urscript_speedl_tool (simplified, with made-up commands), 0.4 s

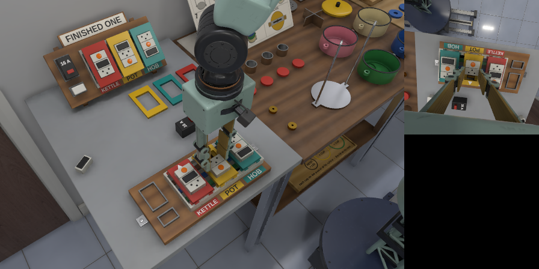R 37 668 450, 0 100 0, -80 0 -60, 42. Base. Camera 747, 1 79 61, 100 -1 0

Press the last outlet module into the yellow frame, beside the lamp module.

speedl(in_tool([0.000, 0.000, -0.003, 0.00, 0.00, 0.00]), a=5)
rq_move(176)
set_base([0.000, 0.000, 0.000])
